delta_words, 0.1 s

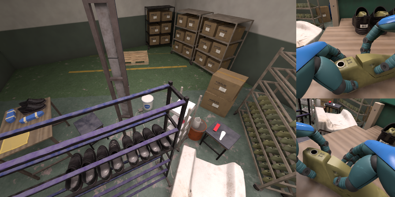R -230 1291 -640, -19 90 40, 90 -1 43, 35, tips 17 22 124, 24 70 125, 5 75 125. L -258 1306 -582, 25 79 -56, -91 0 -42, 45, tips 15 -18 124, 22 -77 125, 4 -79 125. Base. Camera 1352, -2 68 73, 100 2 0

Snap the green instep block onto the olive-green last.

R left 1 down 7 away 1 tipaway 0 close 15t505539484i497473490m499488496 L down 2 tipaway 0 close 15t502461487i499527492m500515496
